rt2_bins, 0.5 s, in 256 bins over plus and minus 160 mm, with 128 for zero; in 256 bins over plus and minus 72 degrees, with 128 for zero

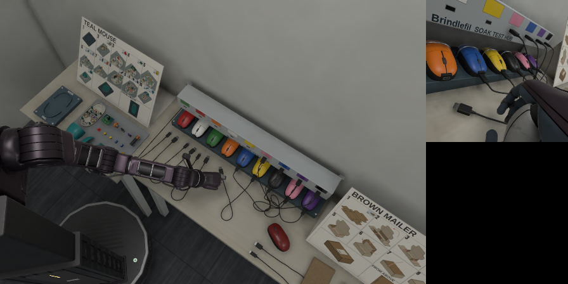R 83 -604 54, 22 -12 -97, -21 -97 8, 14, tips 14 21 91, 14 58 92, 6 37 62, -8 34 55, -18 33 50. Base. Camera -347 -505 1293, 43 -9 -90, -17 -99 2

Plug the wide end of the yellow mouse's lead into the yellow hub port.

0 147 106 105 124 131 136 210 128 128 128 128 128 128 128 128 128 128 128 128 128 128 128 128 128 128
